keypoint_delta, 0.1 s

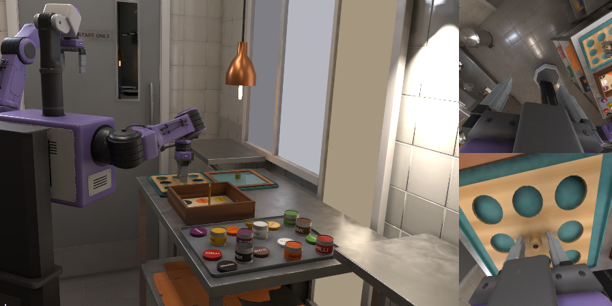R -182 528 1783, 0 100 0, 37 0 -93, 48. L -654 89 1825, 0 100 0, 93 0 -36, 94. Base. Camera 561, 1 22 97, 100 -4 0

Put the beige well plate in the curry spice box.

R500499500512500470488500531 L500500500 B500500500
